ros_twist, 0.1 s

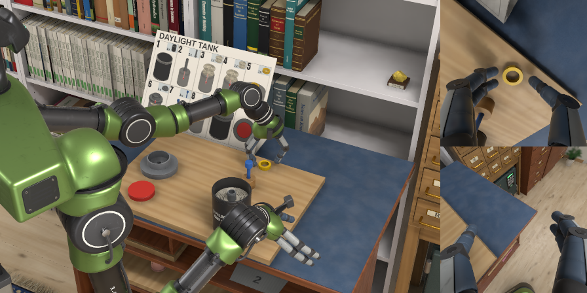R 571 -299 141, 69 -31 -66, -41 -91 0, 124, tips 0 -71 145, 12 70 146, -12 70 147. L 811 63 47, -2 2 -100, 79 -61 -3, 50, tips 0 34 145, 12 -33 147, -12 -33 146. Camera -373 -1104 1313, 53 61 -59, 75 -66 -1

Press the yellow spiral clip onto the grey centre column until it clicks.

right_twist: {linear: {x: 0.000, y: 0.000, z: 0.000}, angular: {x: 0.00, y: 0.00, z: 0.00}}
right_gripper: {position: 0.124}
right_thumb: {thumb_x: 0.000, thumb_y: 0.000, thumb_z: 0.000}
right_index: {index_x: 0.000, index_y: 0.000, index_z: 0.000}
right_middle: {middle_x: 0.000, middle_y: 0.000, middle_z: 0.000}
left_twist: {linear: {x: -0.001, y: 0.001, z: -0.006}, angular: {x: 0.00, y: 0.00, z: 0.00}}
left_gripper: {position: 0.050}
left_thumb: {thumb_x: 0.000, thumb_y: 0.000, thumb_z: 0.000}
left_index: {index_x: 0.000, index_y: 0.000, index_z: 0.000}
left_middle: {middle_x: 0.000, middle_y: 0.000, middle_z: 0.000}
